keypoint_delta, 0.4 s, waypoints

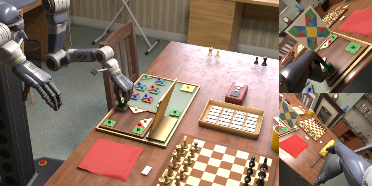R -294 662 1070, 0 100 0, 97 0 -25, 96, tips 15 -12 123, 21 106 124, 4 106 125, -13 107 122, -28 104 102. L -58 972 1559, 2 100 -2, -81 3 59, 2, tips 15 -33 124, 16 -56 126, 7 -44 66, -10 -41 58, -22 -40 53. Base. Camera 1024, 1 51 86, 100 -2 0

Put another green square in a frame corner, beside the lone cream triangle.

R500501500499500500499499500 L500510502504500497496500503t501494498i501505498m500500500r500500500l500500500 B500500500
